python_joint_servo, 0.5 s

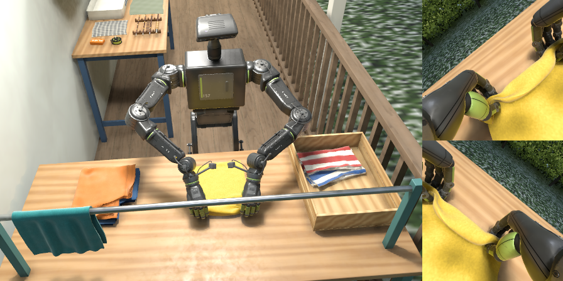R joints 91 27 -118 81 55 -34 73, 613 -89 826, 3 13 -99, 98 19 6, 7, tips 16 33 124, 20 56 126, 5 55 126, -13 49 122, -28 51 109. L joints 73 29 -89 80 49 -48 56, 613 76 825, 2 -14 -99, -98 19 -4, 8, tips 16 -35 124, 20 -58 125, 3 -58 125, -13 -53 122, -28 -54 109. Torso joints 392. Base. Camera 1617 -79 2119, -75 2 -66, 6 100 -3
right.servo_j([1.581, 0.468, -2.052, 1.419, 0.952, -0.595, 1.273])
right.gripper.move(0.007)
right.move_thumb(0.016, 0.033, 0.124)
right.move_index(0.020, 0.056, 0.126)
right.move_middle(0.005, 0.055, 0.126)
right.move_ring(-0.013, 0.049, 0.122)
right.move_little(-0.028, 0.051, 0.109)
left.servo_j([1.271, 0.501, -1.547, 1.398, 0.855, -0.842, 0.981])
left.gripper.move(0.008)
left.move_thumb(0.016, -0.035, 0.124)
left.move_index(0.020, -0.058, 0.125)
left.move_middle(0.003, -0.058, 0.125)
left.move_ring(-0.013, -0.053, 0.122)
left.move_little(-0.028, -0.054, 0.109)
torso.move(0.392)
base.move(0.000, 0.000, 0.000)

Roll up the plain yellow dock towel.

right.servo_j([1.466, 0.562, -1.956, 1.607, 0.322, -0.740, 1.662])
right.gripper.move(0.000)
right.move_thumb(0.016, 0.045, 0.120)
right.move_index(0.021, 0.049, 0.123)
right.move_middle(0.005, 0.050, 0.124)
left.servo_j([1.154, 0.578, -1.503, 1.601, 0.347, -0.849, 1.283])
left.gripper.move(0.000)
left.move_thumb(0.016, -0.045, 0.120)
left.move_index(0.020, -0.052, 0.123)
left.move_middle(0.004, -0.055, 0.124)
left.move_ring(-0.013, -0.052, 0.121)
torso.move(0.390)
